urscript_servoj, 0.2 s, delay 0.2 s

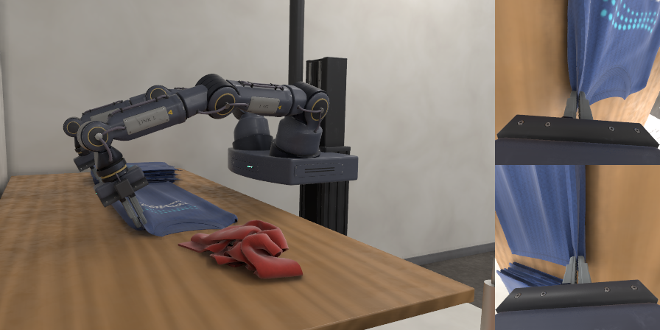R joints 13 83 -1 22 -23 96 -97, 589 -329 831, -42 0 -91, 91 -1 -42, 3. L joints 12 84 7 22 -30 97 -94, 594 297 831, -42 0 -91, -91 1 42, 4. Torso joints 569. Base. Camera 809 1300 1086, -44 -89 -12, -90 45 1
servoj([0.2343, 1.4446, -0.0109, 0.3767, -0.4030, 1.6819, -1.6944]) # right
rq_move(247) # right
servoj([0.2092, 1.4624, 0.1243, 0.3823, -0.5197, 1.6951, -1.6392]) # left
rq_move(246) # left
set_torso([0.569])
set_base([0.000, 0.000, 0.0000])

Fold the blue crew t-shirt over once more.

servoj([0.2347, 1.4452, -0.0111, 0.3753, -0.4033, 1.6836, -1.6951]) # right
rq_move(185) # right
servoj([0.2094, 1.4637, 0.1242, 0.3805, -0.5198, 1.6976, -1.6398]) # left
rq_move(183) # left
set_base([0.000, 0.000, 0.0004])
